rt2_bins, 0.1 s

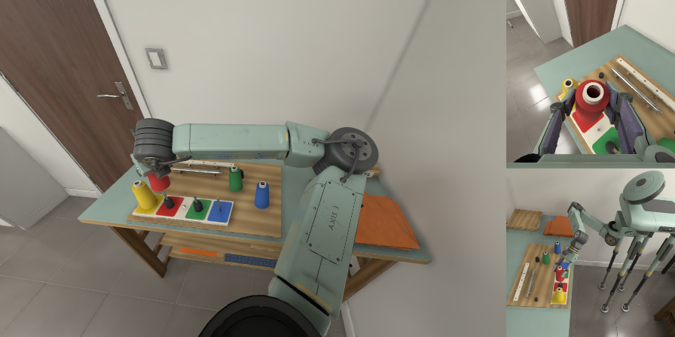R 611 345 978, 47 55 -69, 77 -64 1, 48. Base. Camera 241 7 1311, 76 7 -64, 9 -100 0

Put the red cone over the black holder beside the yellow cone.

0 128 129 121 128 128 128 171 128 128 128
